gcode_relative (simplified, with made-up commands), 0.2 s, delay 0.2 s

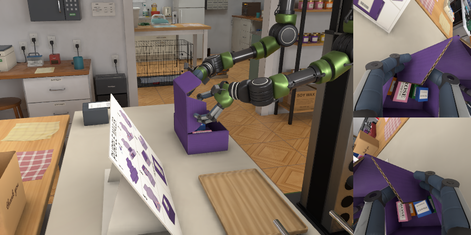R 582 -120 158, 75 26 -61, -18 -81 -56, 11, tips 0 -12 140, 12 11 142, -12 21 145. L 581 112 159, 75 -25 -61, 19 -81 56, 9, tips 0 11 140, 12 -10 142, -12 -21 145. Base. Camera 876 1119 545, -20 -91 -36, -98 22 -1

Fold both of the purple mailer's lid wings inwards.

T1 G91 G1 X-2.9 Y4.0 Z-1.0 A-4.2 B-1.1 C3.5 S0.3
T1 M100 (index) 0.0 -1.8 -0.2
T1 M100 (middle) 0.0 -1.8 -0.6
T2 G91 G1 X-2.8 Y-4.5 Z-1.1 A4.3 B-1.0 C-3.5 S0.0
T2 M100 (thumb) 0.0 -1.1 0.2
T2 M100 (index) 0.0 1.6 0.1
T2 M100 (middle) 0.0 1.1 -0.1
